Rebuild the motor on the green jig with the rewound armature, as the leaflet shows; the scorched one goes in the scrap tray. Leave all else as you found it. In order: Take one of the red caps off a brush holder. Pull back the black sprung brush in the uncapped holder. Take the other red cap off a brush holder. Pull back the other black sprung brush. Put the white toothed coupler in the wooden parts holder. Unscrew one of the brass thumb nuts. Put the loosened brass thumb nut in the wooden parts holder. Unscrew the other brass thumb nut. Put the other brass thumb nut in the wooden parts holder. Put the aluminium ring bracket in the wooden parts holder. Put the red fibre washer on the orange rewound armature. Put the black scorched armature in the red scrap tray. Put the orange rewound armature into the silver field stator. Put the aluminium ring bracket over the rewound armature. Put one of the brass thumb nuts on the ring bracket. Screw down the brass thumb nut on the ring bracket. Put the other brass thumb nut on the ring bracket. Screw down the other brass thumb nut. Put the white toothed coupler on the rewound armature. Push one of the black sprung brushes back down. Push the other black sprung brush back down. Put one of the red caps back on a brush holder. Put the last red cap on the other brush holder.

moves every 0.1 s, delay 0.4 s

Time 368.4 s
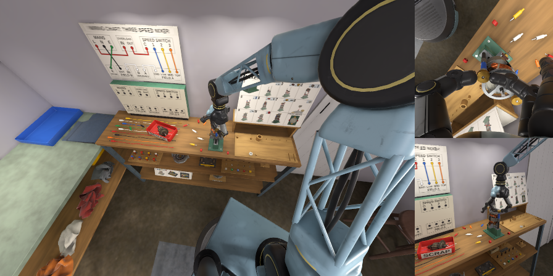C554 R514653375500600499448500585020t500476657i530608669m500520659r470608669e554515289

R499500498500453500500t500496500m500503500
R499500498500453501500t500496500m500504500
R499500498500452501500t500498500i500506496r500507496
R500501499500452500500i500514491r500514492
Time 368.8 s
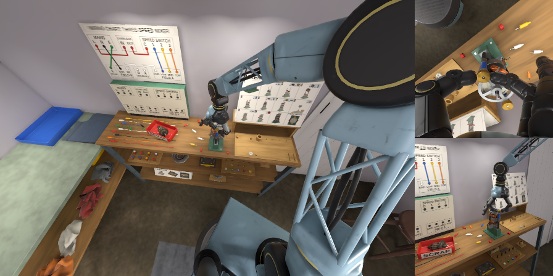C554 R514653375500600499422501563023t500475657i530602673m500521660r470601673e557515290

R500501499501453500500i500515490r500517489
R500501498501453501500i500514489r500513490
R500500498500456500500i500510492
R500501499500472500500r500505496
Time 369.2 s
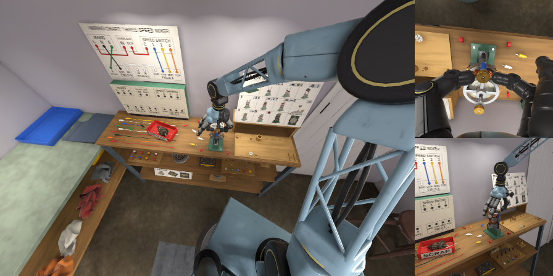C554 R514653374500600500400500496030t500472657i530603673m500525660r470603672e563517293

R499501499500490500500i500504497
hold
R499500499r500505496
Rt500502500m500498500
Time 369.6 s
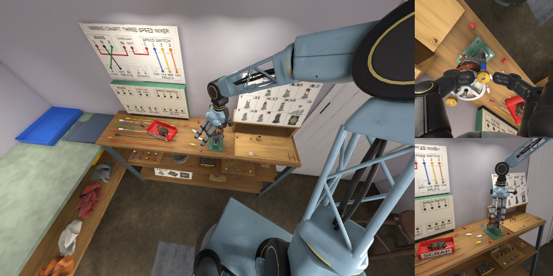C554 R514653374500600500425500433030t500472657i530621660m500525660r470617663e570519296

R500500499500502500500t500505500m500495500
R500500499500505500500
R500500499500507500500t500501500m500497499
R499501499500512500500t500508496i500497503m500486493r500497503
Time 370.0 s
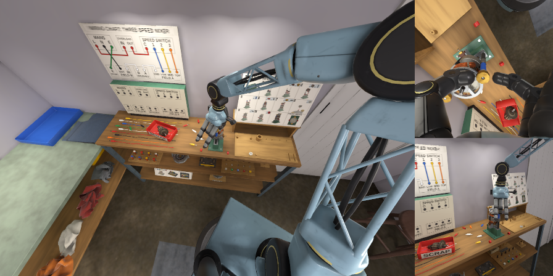C554 R514653374500600500432500427030t500472657i530625657m500525660r470622659e572519296

R499501499500526500500t500514492i500493506m500476486r500493506
R499500499500540500500t500515492i500491508m500476485r500493506
R500499500500546500500t500514494i500492506m500479489r500492506
R500500500500547499500t500511496i500492506m500484492r500492506
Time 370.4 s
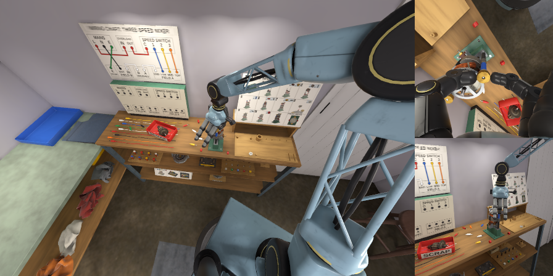C554 R514653374500600500427500431023t500475657i530625657m500521660r470624657e571519296

R500500500500547499500t500508497i500493505m500488495r500492506
R500500500500546500500t500505498m500491496r500492505
R500500499500546500500t500503499m500494498r500492505
R500501499500546500500t500502499i500501499m500496498
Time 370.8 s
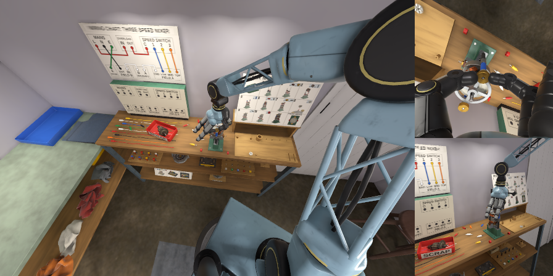C554 R514653374500600500403500476017t500478656i530615665m500518658r470617664e566517294

R500501500500546499500t500502500i500502498m500497499r500495503
R500500500500542499500t500501500i500505496m500498499r500498501
R500501499500525500500i500509494m500498499r500501499
Ri500511492m500499500r500504497
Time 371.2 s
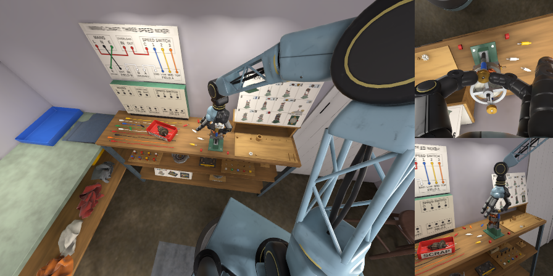C554 R514653374500600499410500544018t500478657i530606671m500519659r470606671e559516291

R500501499t500501500i500511492r500507495
Ri500510493m500499500r500508495
Ri500506496r500505497
R499501499500497500500t500501500i500499500m500499500r500498502
